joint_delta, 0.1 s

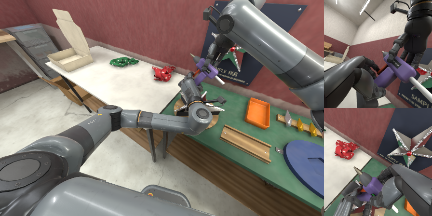R joints 79 47 -47 96 72 -99 81, 623 -68 1098, -21 26 -94, 92 -27 -28, 33, tips 17 19 124, 25 68 125, 6 70 125, -14 67 121. L joints 55 25 -75 102 -35 -100 147, 601 -41 1030, 92 -27 -29, -38 -78 -49, 38, tips 16 -21 124, 27 -85 125, 6 -65 126, -14 -66 120. Torso joints 587. Base. Camera 127 18 1339, 65 15 -75, 23 -97 0

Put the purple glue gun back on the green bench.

R500500500502500500501484t500508499i500496499m500498499r501495500 L500500500501500499499485t502482496i500507500m500512495r500501501
